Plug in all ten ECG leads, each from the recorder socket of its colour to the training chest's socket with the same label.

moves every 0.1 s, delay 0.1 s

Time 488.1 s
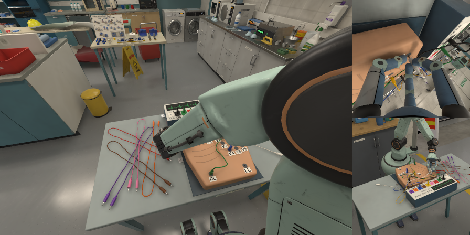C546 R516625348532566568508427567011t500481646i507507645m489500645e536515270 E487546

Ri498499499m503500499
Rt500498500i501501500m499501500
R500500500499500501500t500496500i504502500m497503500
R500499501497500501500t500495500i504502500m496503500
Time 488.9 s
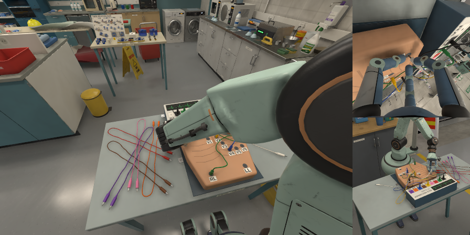C546 R516625349529573562511433574019t500477646i511509645m485502645e538514269 E487546

R501495503487501507500t500501500
R501495503487500508500t500504500
R502495503487500507500
R502495503487501507500i504502501m496504501
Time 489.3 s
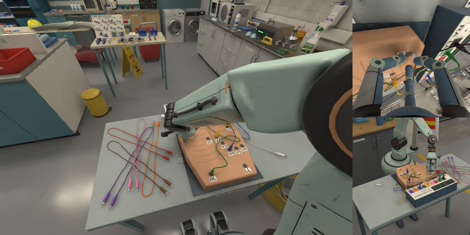C546 R517623349521586547518450585019t500478646i511509645m485502645e542513267 E487546

R501495503486501507500i506502501m497506501
R502495503486501507500i506502501m498506501
R502496503485502507500m499504501
R502496503485502508500i502500501m500503500
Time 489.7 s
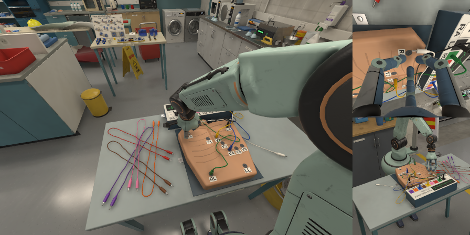C546 R518621350513595527524470592024t500479646i516511646m482508646e544513268 E487546

R501496503485502508500
R501496502487501506500
R501496502489501505500i501500500
R501498502492501504500
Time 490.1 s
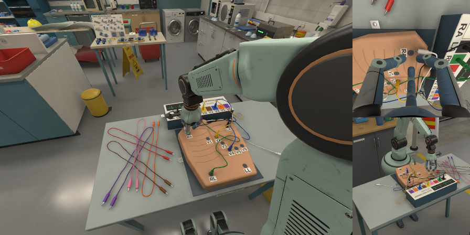C546 R518619350503600507528493596026t500479646i518511647m482510646e543516274 E487546

R501499501495501502500
hold
hold
hold
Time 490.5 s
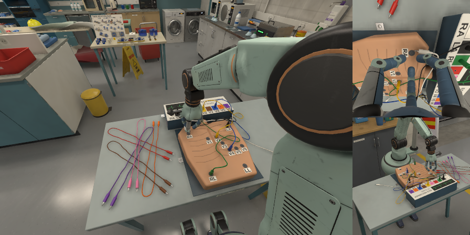C546 R518619351500600500529500596026t500479646i518511647m482510646e543517277 E487546

R499495504t500502499i497498499m502499499
R498490508499499501500t500508497i489494495m510494496
R497492510495496502500t500503499i496498498m504498499
R497498511492493502500t500508497i490494495m510494495
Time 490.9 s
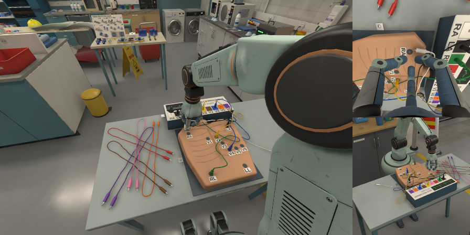C546 R518616353499600499528501596015t500483645i513507644m487508644e543517278 E487546

R497501513490491502500t500499501i501500501m500500501
R497502513489490502500t500506498i493496497m508496497
R497504513488490502500t500498501i502501502m498501502
R497505514488490502500t500496502i506504503m493504503
